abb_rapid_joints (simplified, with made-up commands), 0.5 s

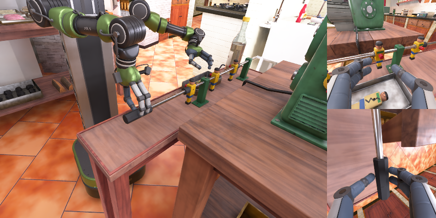R joints -24 14 81 1 -104 15, 562 -24 118, 51 6 -86, 85 16 51, 29, tips 0 -23 144, 12 23 146, -12 23 147. L joints 67 -5 80 64 -112 -14, 406 417 132, 93 -17 -34, -20 -98 -6, 43, tips 0 31 145, 12 -29 147, -12 -29 147. Torso joints 830. Base. Camera 983 -238 466, -65 48 -58, 55 83 6
T_ROB_R: MoveAbsJ [-24.4,13.5,81.3,0.8,-104.2,15.0], v10, fine, tool0;
T_ROB_R: g_MoveTo 29.3;
T_ROB_R: Set_thumb [0.0,-23.1,144.3];
T_ROB_R: Set_index [11.5,23.4,146.5];
T_ROB_R: Set_middle [-11.5,23.3,146.8];
T_ROB_L: MoveAbsJ [66.6,-4.7,80.1,64.3,-111.9,-14.0], v10, fine, tool0;
T_ROB_L: g_MoveTo 42.8;
T_ROB_L: Set_thumb [0.0,30.7,145.0];
T_ROB_L: Set_index [11.5,-29.0,146.5];
T_ROB_L: Set_middle [-11.5,-29.3,146.6];
Set_torso [830.1];
Set_base [0.0,0.0,0.0];

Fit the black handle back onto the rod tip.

T_ROB_R: MoveAbsJ [-26.2,3.2,101.9,0.4,-107.5,16.3], v200, fine, tool0;
T_ROB_R: g_MoveTo 42.0;
T_ROB_R: Set_thumb [0.0,-29.6,145.3];
T_ROB_R: Set_index [11.5,29.9,146.4];
T_ROB_R: Set_middle [-11.5,30.3,146.8];
T_ROB_L: MoveAbsJ [71.1,-11.2,90.9,64.1,-112.1,-15.0], v100, fine, tool0;
T_ROB_L: g_MoveTo 43.3;
T_ROB_L: Set_thumb [0.0,31.5,144.9];
T_ROB_L: Set_index [11.5,-29.6,146.4];
T_ROB_L: Set_middle [-11.5,-29.1,146.7];
Set_base [0.0,0.1,0.0];
